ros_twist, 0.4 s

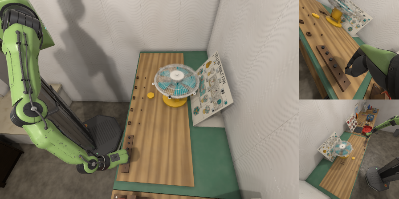R 161 -636 79, 13 0 -99, 98 -12 13, 0, tips 15 37 125, 16 59 126, 6 44 64, -10 42 57. Base. Camera 190 -933 887, 28 54 -79, 84 -53 -7

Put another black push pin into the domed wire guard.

twist: {linear: {x: 0.056, y: -0.095, z: 0.181}, angular: {x: 0.10, y: 0.01, z: 0.23}}
gripper: {position: 0.000}
thumb: {thumb_x: 0.000, thumb_y: 0.000, thumb_z: 0.000}
index: {index_x: 0.000, index_y: 0.000, index_z: 0.000}
middle: {middle_x: 0.000, middle_y: 0.000, middle_z: 0.000}
ring: {ring_x: 0.000, ring_y: 0.000, ring_z: 0.000}
cmd_vel: {linear: {x: 0.000, y: 0.000}, angular: {z: 0.000}}
